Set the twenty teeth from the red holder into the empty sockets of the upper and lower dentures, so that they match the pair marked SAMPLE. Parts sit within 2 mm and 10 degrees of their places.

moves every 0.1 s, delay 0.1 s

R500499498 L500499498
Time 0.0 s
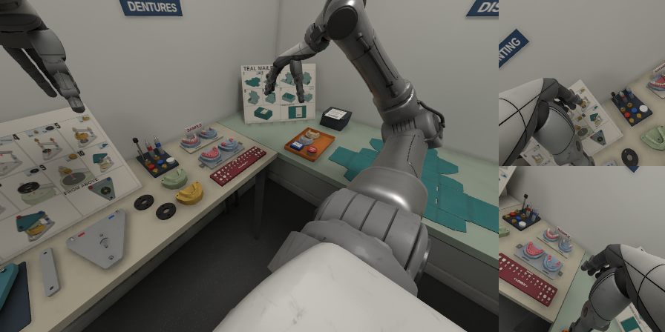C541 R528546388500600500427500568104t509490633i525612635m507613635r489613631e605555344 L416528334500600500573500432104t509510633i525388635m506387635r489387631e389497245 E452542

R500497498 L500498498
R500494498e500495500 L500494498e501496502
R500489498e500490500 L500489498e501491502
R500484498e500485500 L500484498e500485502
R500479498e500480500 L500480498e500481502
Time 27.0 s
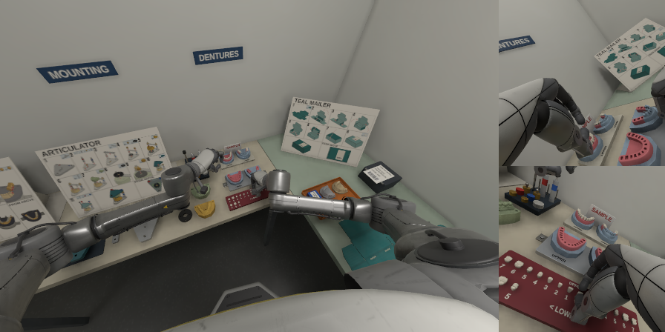C548 R507668361486599497469498595000t518539622i519563624m507547580r489543571e604616303 L468636376528582550460557428000t518461622i519437624m507453580r489457571e377605277 E488548

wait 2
Ri500499500
Rt501504500i501495500
hold
Rt501504501i501495500
Rt500499500i500499499
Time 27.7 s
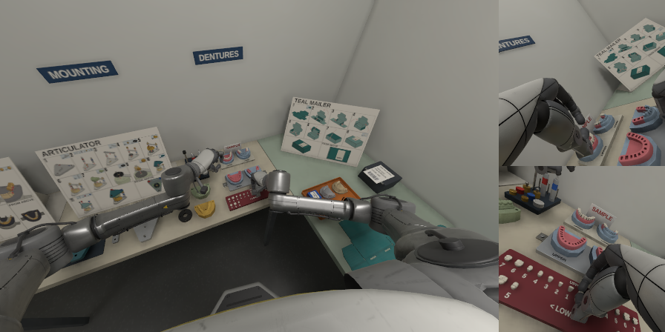C548 R507668361486599498469498595000t518542622i520559624m507547580r489543571e604616303 L468636376528582550460557428000t518461622i519437624m507453580r489457571e377605277 E488548

Rt500501499i500498498m500500499r500501499
Rm500500497r500501497
Rt500503499i500497499
Ri500498500m500500497r500500497
R500498499
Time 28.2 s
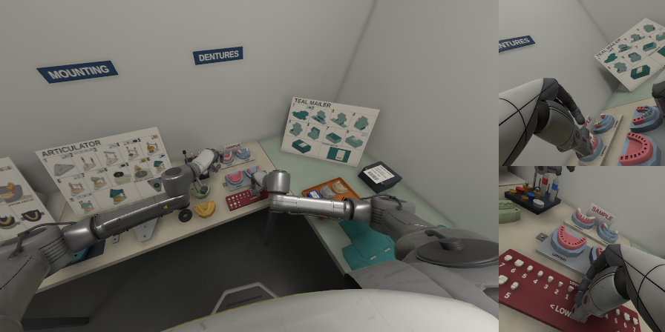C548 R507668361486599497469498595000t518542622i519558623m507547577r489544568e604616303 L469636376528582550460557428000t518461622i519437624m507453580r489457571e377605276 E488548

R500497499
R500497499
R500497499
R500496499
R500496499
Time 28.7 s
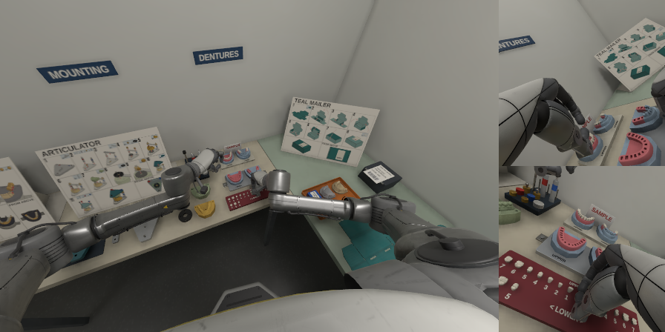C548 R507667361486599497469498595000t518542622i519558624m507547576r489544567e604615303 L469636376528582550460557428000t518461622i519437624m507453580r489457571e377605276 E488548

hold
hold
hold
R500494500
R496487502500499500500
R481481511499496500500e486489523
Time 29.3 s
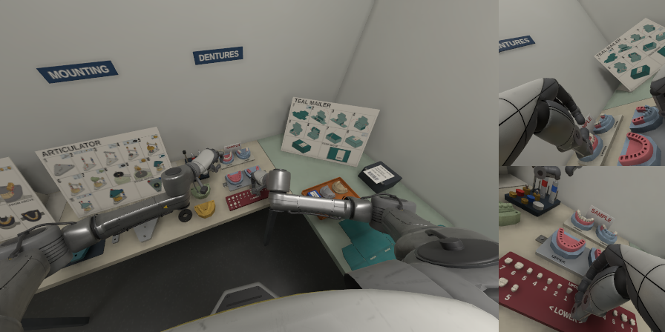C548 R507665361486599498469498595000t518542622i519558624m507547576r489544567e604614305 L468636376528582550460557428000t518461622i519437624m507453580r489457571e377605277 E488548

R464478521499492500500e473486536
R454480528500489500500e463485539
R454485527500489500500e462487534
R471493516500493500500e474492520
R489501505501497501500e489499506
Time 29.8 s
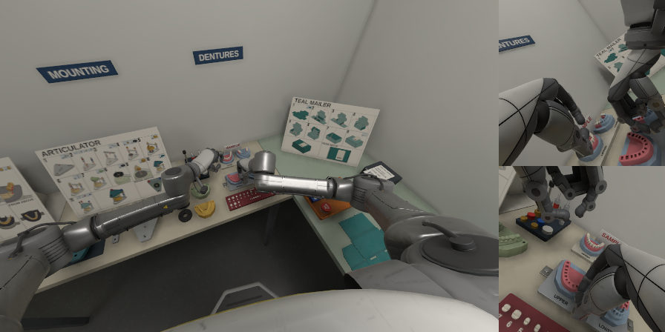C548 R488657373487599494454499589000t518542622i519558624m507547576r489544567e589608321 L469636376528582550460557428000t518461622i519437624m507453580r489457571e378604276 E488548

hold
R501501498
hold
hold
hold
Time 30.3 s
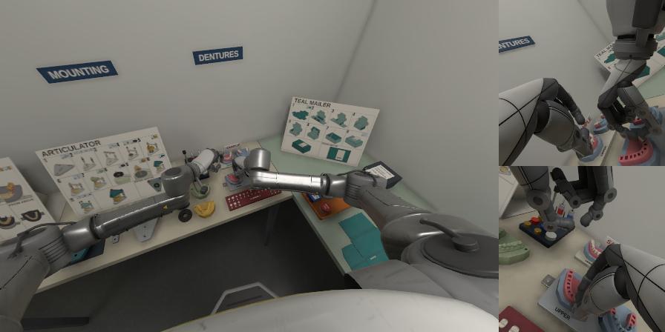C548 R487658374487599495453498588000t518542622i519558624m507547576r489544567e588608321 L468636376528582550460557428000t518461622i519437624m507453580r489457571e377605276 E488548

hold
R501502499
R501505500
R501505500
R500504499 L500499499
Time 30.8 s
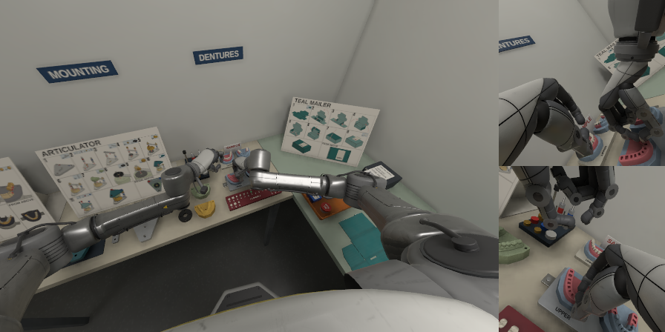C548 R487659374487599495453498588000t518542622i519558624m507547576r489544567e588609320 L469636376528582550460557428000t518461622i519437624m507453580r489457571e377605276 E488548

R500503499
R500502499
R500501499
R500501499
hold
